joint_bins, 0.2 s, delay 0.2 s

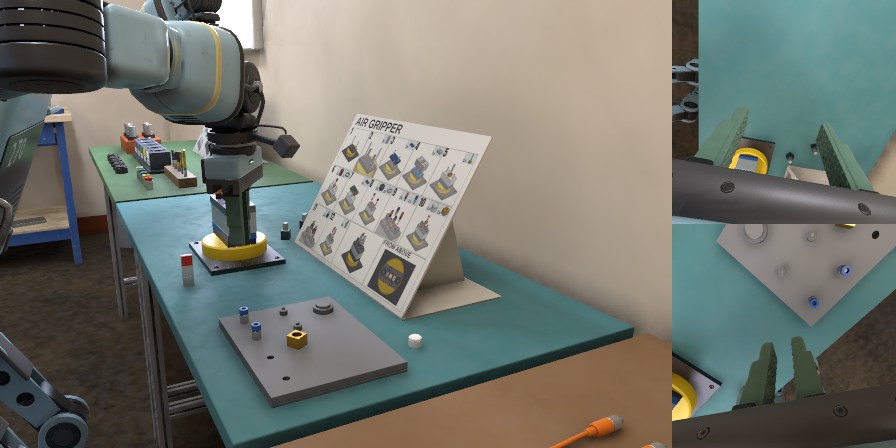R joints 132 56 -113 119 94 -77 85, 437 -265 133, 2 1 -100, -42 -91 -1, 17. L joints 126 65 -77 106 -77 111 -36, 441 362 305, 1 -1 -100, 99 17 0, 68. Torso joints 435. Base. Camera 359 -1083 381, 25 93 -28, 96 -27 -1

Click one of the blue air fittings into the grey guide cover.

116 130 124 125 116 138 126 38 128 128 128 128 128 128 128 157 128 128 128 128
